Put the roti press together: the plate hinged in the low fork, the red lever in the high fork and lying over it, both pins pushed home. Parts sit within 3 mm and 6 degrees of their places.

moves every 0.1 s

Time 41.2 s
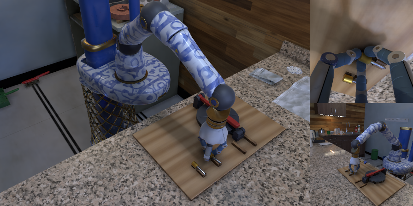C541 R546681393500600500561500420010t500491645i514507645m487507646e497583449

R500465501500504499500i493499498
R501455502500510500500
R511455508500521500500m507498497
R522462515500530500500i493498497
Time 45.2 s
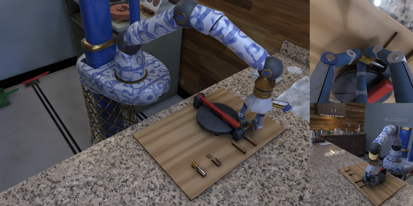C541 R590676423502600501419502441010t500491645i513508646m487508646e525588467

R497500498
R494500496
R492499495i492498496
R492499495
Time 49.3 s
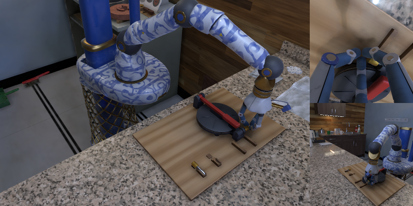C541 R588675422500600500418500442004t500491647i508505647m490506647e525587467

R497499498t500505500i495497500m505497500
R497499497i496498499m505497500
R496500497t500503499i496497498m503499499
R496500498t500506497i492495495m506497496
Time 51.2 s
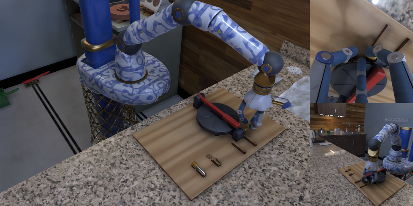C541 R586669421500600500419500441018t500482647i515509646m486508646e524585468

R484462489500488500500
R471473479500477500500e477486490
R461489471500466500500i501501500e472489484
R455498466500461501500m499500500e471492482
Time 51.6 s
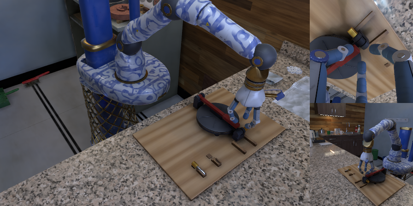C541 R573660411501600500447500415032t500476647i521512647m480512647e514580465

R454500466500459501500
R454499467500459501500
R454500467500459501500
R454500466500458501500
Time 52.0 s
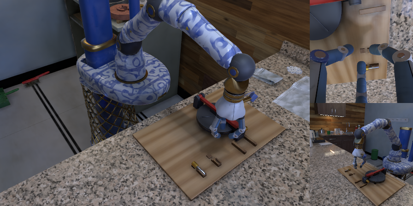C541 R554660397500600500504500400032t500476647i521512647m480512647e503577457

R454501466500459501500
R456509468500461500500
R461518472500465500500
R472524479500475501500
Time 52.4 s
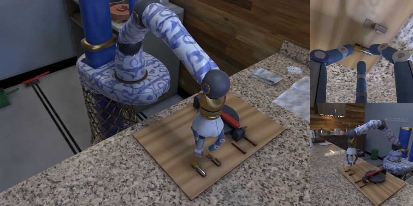C541 R536665384501600500555500416032t500476647i521512647m480512647e492580450

R483524487500487501500
R492518494500495500500
R496511497
R498506499
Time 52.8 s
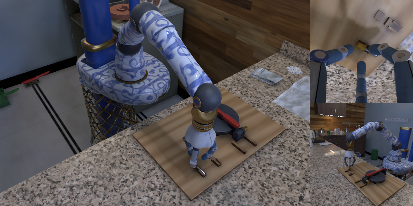C541 R533672381500600500561500421032t500476647i521512647m480512647e490583446

hold
hold
R500500500
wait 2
R499507502
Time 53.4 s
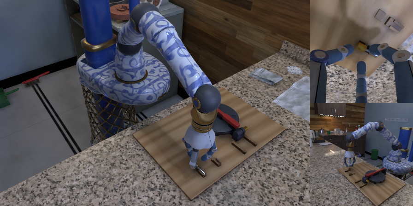C541 R533673381500600500561500421032t500476647i521512647m480512647e490583446

R497514503
R497518503
R499516501
R500513500
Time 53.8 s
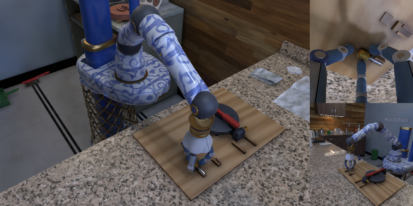C541 R532680382500600500561500421032t500476647i521512647m480512647e490584445

R500509500
R500505500
R500503500t500503500i497498500m503498500
Rt500505500i496497500m504497500
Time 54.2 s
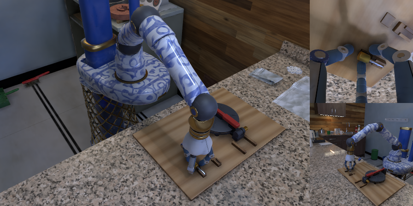C541 R532681382500600500561500421030t500476647i520512647m480511647e491585444

hold
R500503500t500506500i496497500m505497500
Rt500505500i496497500m505497500
Rt500505500i496497500
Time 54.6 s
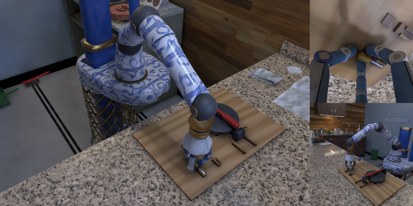C541 R532681382500600500561500421019t500482647i516509647m485508647e491585444

Rt500506500i495497500m505497500
Rt500506500i499500500m501500500
Rt500506500
Rt500506499
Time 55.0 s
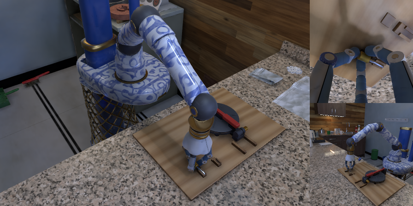C541 R532681382500600500561500421013t500488647i515508647m486507647e491585445

Rt500506500
Rt500502499i497498499m503499499
Rt500503498i492496497m508496497
Rt500503497i491495495m509495495
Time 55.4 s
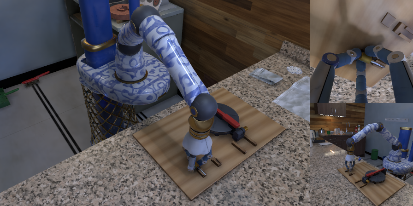C541 R532681382500600500561500421010t500491646i514507646m487507647e491585445

Rt500504498i491496496m509496496
Ri492497497
Ri492498497m508498497
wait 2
R500492500
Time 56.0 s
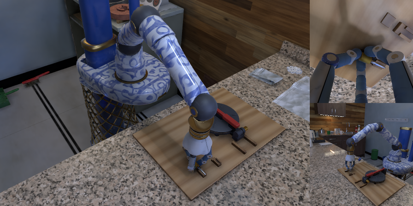C541 R532681382500600500561500421009t500492646i513507646m487507646e491585445

R500480500500501500500
R500463500500503500500
R500453503500507500500m509497496
R505454516500514500500i491497496
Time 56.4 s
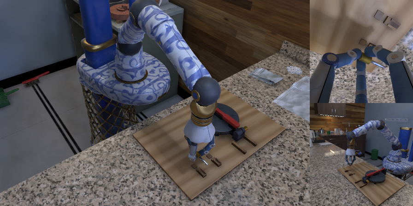C541 R532665383501600500554499416009t500492646i513507646m487507646e490580448

R511464530500520500500e499475526
R516480543500525500500i491498496
R518494550500528500500
R519500554501529500500
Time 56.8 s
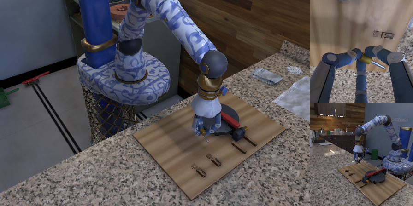C541 R539658402500600499520499402009t500492646i513508646m487507646e491569461

R519500555501529500500
R519500554501529500500
R519499554501529500500
R519499554501529500500
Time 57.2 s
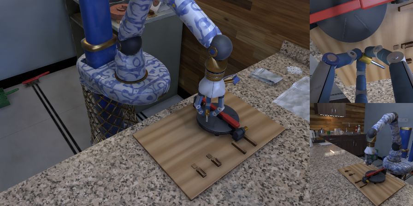C541 R547658425500600500478500402009t500492646i513508646m487507646e493562475

R519500554500529499500
R519500553500529499500
R519500553501529500500t500502499m509498497
R520500554501529500500
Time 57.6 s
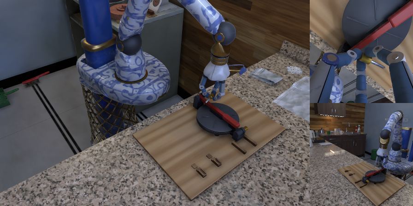C541 R554658445500600499444499417009t500492646i513508646m487507646e494558486

R520501554501527499500
R518505552501522499500m510498496
R515513546501516500500
R510522529500509500500
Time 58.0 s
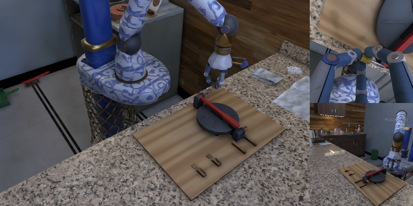C541 R562662468500600500420500441009t500492646i513508646m487507647e496557493

R503526513
R499521502
R499513499t500501499
R499507499
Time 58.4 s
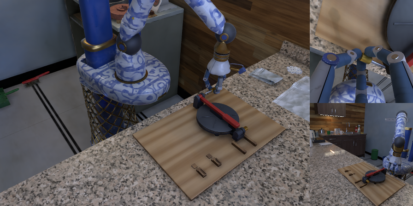C541 R562670469500600500419500442009t500492646i513508646m487507647e500559492

R500503500
R500501500m510498495
hold
hold
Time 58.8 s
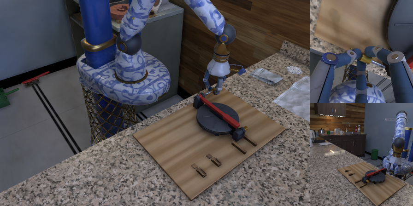C541 R562671469500600500419500442009t500491646i513507646m488507646e500559492

hold
R498499499
R497499498
R496499497t500501500
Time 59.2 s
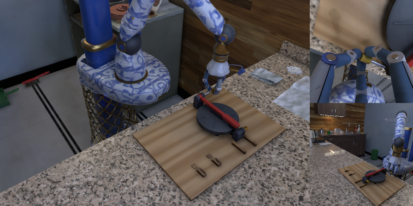C541 R561671469500600500419500442009t500491646i513507646m488507646e499559492

R495499496
R495499496
R496499497
R496500497500501501500
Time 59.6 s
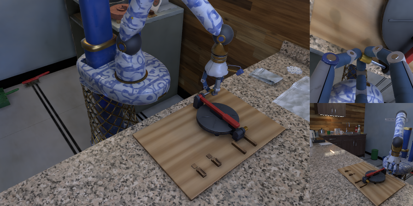C541 R559670468500600500419500442009t500491646i513507646m488507646e498558492

R496500498
R497500498500500500500
R498499498
R498499498
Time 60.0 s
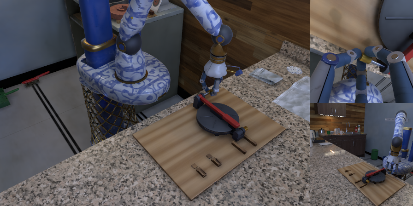C541 R558670467500600500418500442009t500491646i513507646m488507646e498558492

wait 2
R500500500
hold
R499500499
R496500498
R493500496
